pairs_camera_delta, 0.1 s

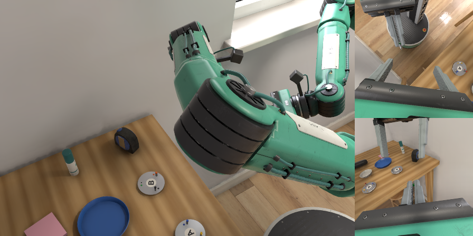R 189 3 892, -93 24 28, 2 -71 70, 5. L 111 -15 848, 41 75 51, -40 65 -64, 95. Camera 1645, 0 -69 -73

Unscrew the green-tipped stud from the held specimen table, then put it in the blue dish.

R: position x=+0 y=+0 z=+0 grip=-5 | L: position x=+19 y=-6 z=+10 rotation rx=+0.7 ry=-13.3 rz=-9.1
